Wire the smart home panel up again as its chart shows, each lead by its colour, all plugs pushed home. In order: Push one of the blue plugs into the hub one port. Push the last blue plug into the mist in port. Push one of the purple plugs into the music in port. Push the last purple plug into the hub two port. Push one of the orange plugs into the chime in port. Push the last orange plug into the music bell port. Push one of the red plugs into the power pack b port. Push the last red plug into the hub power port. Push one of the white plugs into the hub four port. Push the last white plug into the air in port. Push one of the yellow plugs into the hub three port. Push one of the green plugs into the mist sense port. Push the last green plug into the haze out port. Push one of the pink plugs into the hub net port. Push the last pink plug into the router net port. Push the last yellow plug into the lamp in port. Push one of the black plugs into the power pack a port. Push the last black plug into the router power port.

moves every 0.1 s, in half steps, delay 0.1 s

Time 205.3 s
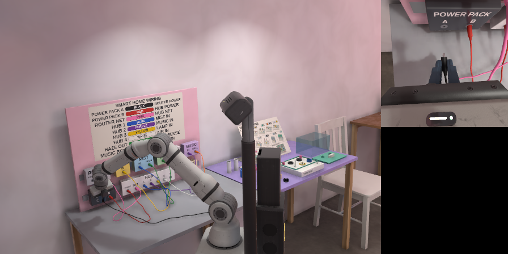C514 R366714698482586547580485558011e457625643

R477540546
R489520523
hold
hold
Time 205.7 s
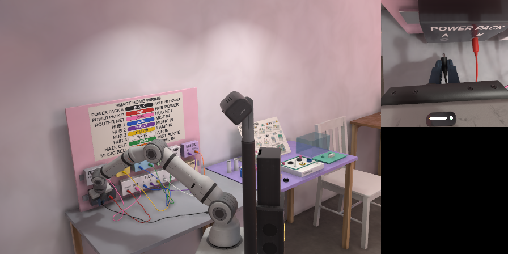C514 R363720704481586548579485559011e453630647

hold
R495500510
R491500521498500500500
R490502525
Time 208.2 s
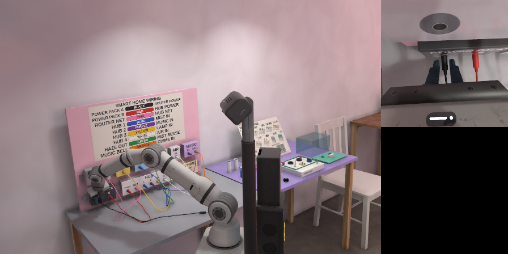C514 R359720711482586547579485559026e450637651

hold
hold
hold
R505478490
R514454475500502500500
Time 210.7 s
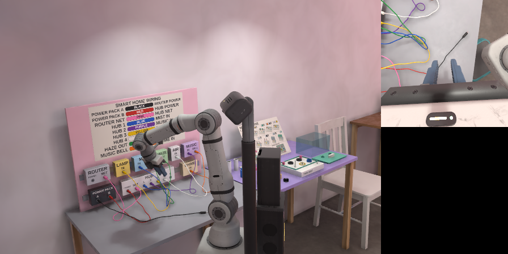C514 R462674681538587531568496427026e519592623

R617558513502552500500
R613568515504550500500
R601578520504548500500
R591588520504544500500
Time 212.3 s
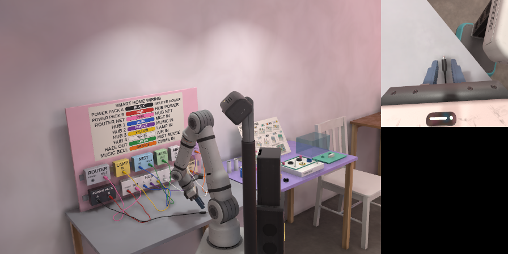C514 R504725688550587502504500400026e507598646

R500530502
R500528502
R502526500
R500522500
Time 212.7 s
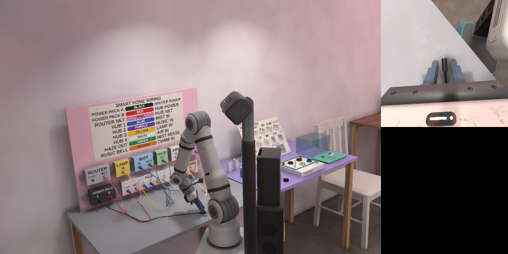C514 R504731689550586502504500400026e503600651

R500514500
R500508500
hold
hold
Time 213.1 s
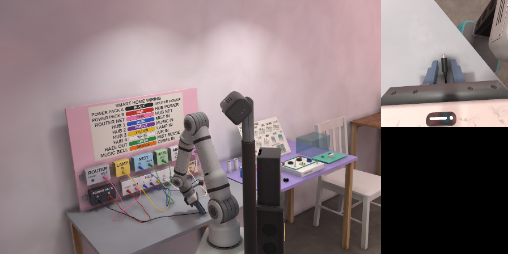C514 R505734689550587502504500400026e502601652

R500500500500498500474
hold
R500500500500500500500
hold
hold
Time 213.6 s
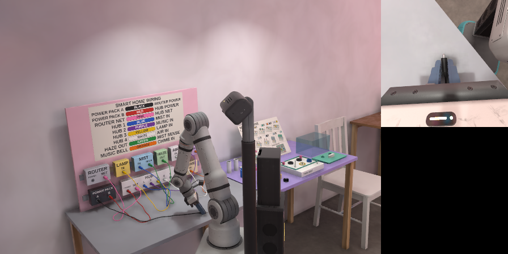C514 R505734689550587502505500400011e502601652

hold
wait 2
R494474498500498500500
R484448497500494500500
R460422495500480500500
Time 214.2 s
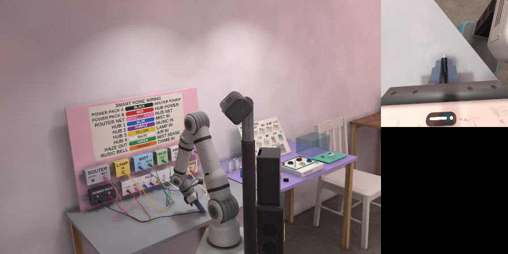C514 R503728688550587503507500400011e504599648

R431410492500466500500
R407412488500456500500
R397422487500450500500
R387432487498446500500
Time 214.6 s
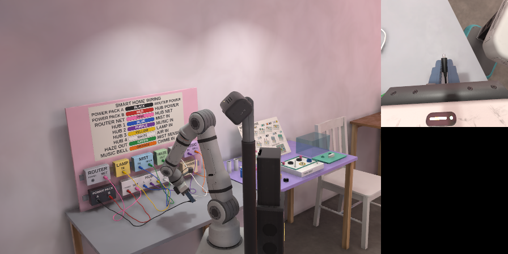C514 R486711686547586518536501407011e509595634

R381440486498444500500
R377446486500440500500
R373452486500438500500
R371456488500436500500
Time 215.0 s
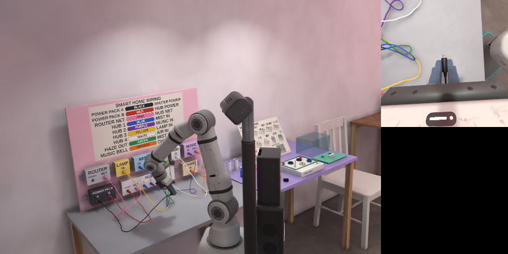C514 R461699683536586536571500429011e508594629

R367462490498436500500
R363466493498436502500
R361468495500434502500
R362472497500434502500
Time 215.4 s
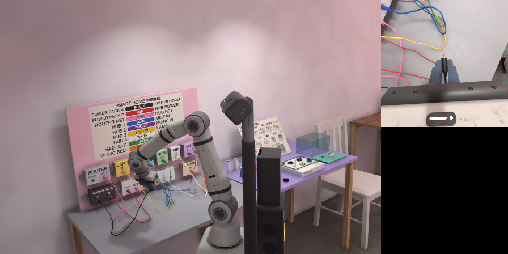C514 R433691681516587547595500468011e501596628

R360476501500434502500
R358480507500436502500
R358484511500438502500
R361488517500440502500
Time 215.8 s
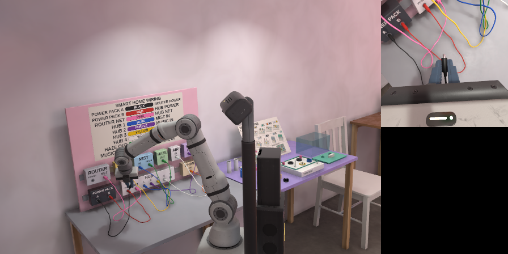C514 R404686682494587549599500513011e490600630

R361494525500442502500
R364500537500448502500
R369504546500452502500
R382510560502462502500
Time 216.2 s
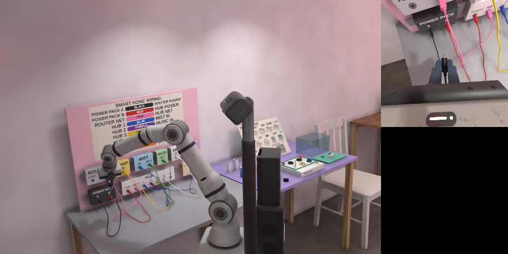C514 R376685689476587543587500549011e475608636

R400514569502472502500
R428516561500484502500
R457512545
R481506523
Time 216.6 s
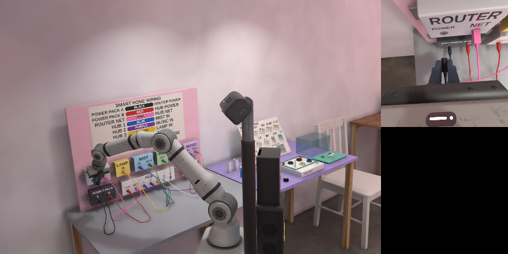C514 R361688700470587540580500560011e463619644

R495504510
hold
hold
R495500512
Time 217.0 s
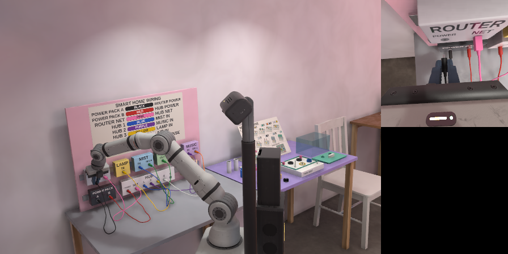C514 R360688701470586540580500560011e463620645

R491502523500500498500
R488504527
R486502525
R489498519
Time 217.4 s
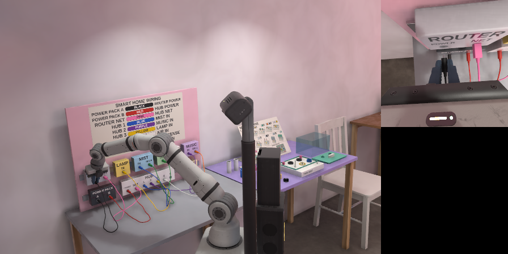C514 R358689706471587540580500560011e460624648

R491500515
R493498510
R493500510
R493500510
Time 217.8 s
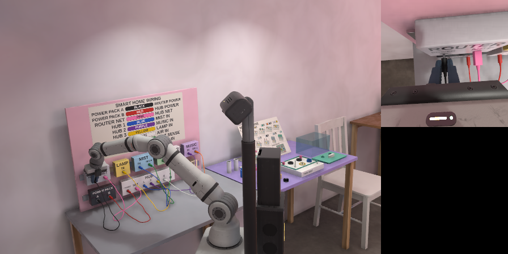C514 R356689709471587540580500560011e458626649

R491498513
R489498515
R487498517
R489500517
